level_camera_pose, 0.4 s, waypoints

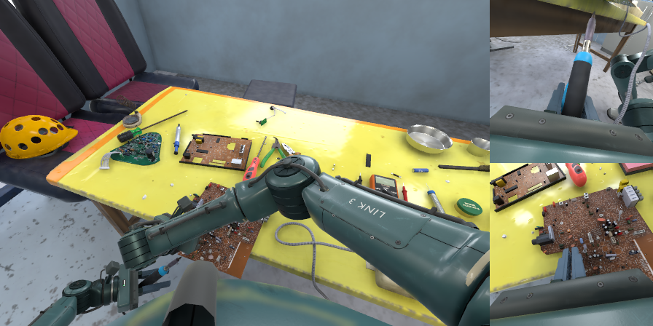R -127 540 307, 30 71 64, 90 0 -43, 5. L -235 700 220, 88 34 32, 34 0 -94, 27. Base. Head -10 45. Camera 1166, 0 71 71, 100 0 0
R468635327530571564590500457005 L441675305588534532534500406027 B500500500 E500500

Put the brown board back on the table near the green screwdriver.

R468633326531571564590499457000 L441675305589534532534500406000
